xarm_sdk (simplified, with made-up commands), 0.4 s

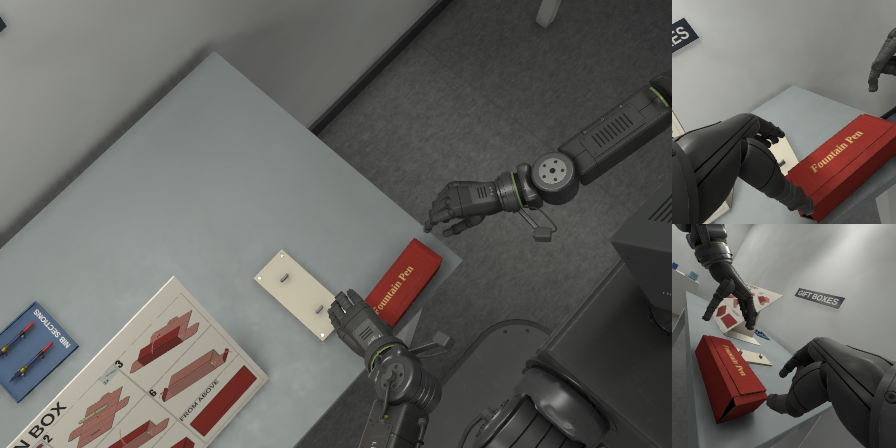R 362 -30 87, 23 53 -81, 62 56 54, 15, tips 13 20 105, 13 59 105, 5 37 62, -8 33 55, -18 33 49. L 348 154 98, 18 -26 -95, -98 6 -20, 81, tips 12 8 104, 17 -86 105, 4 -86 105, -10 -86 103, -24 -86 87. Base. Camera 162 405 1467, 23 -23 -95, -74 -68 -1
right.set_servo_cartesian([361.8, -30.5, 87.1, 146.2, -11.7, 139.7])
right.set_gripper_position(159)
right.move_thumb(12.8, 19.9, 104.7)
right.move_index(13.0, 58.6, 105.2)
right.move_middle(5.2, 36.6, 62.2)
right.move_ring(-8.0, 33.4, 55.3)
right.move_little(-18.2, 32.9, 49.5)
left.set_servo_cartesian([347.8, 153.8, 97.8, -168.4, -14.0, -96.1])
left.set_gripper_position(850)
left.move_thumb(12.3, 7.6, 104.0)
left.move_index(17.4, -85.9, 105.2)
left.move_middle(3.6, -86.1, 105.5)
left.move_ring(-10.1, -86.3, 102.5)
left.move_little(-23.5, -85.6, 87.1)
base.move(0.0, 0.0, 0.0)

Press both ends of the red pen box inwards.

right.set_servo_cartesian([359.0, -41.0, 95.2, 156.9, -9.4, 120.1])
right.set_gripper_position(157)
right.move_thumb(12.8, 20.3, 104.4)
right.move_index(12.9, 58.3, 105.2)
right.move_middle(5.2, 36.7, 62.4)
right.move_ring(-8.0, 33.2, 54.7)
right.move_little(-17.9, 32.9, 48.6)
left.set_servo_cartesian([341.0, 208.4, 94.6, -163.9, -8.4, -95.8])
left.move_thumb(11.8, 8.4, 103.9)
left.move_index(17.3, -85.5, 105.3)
left.move_middle(3.2, -86.8, 105.4)
left.move_ring(-10.1, -86.5, 102.5)
base.move(0.1, -0.1, 0.0)
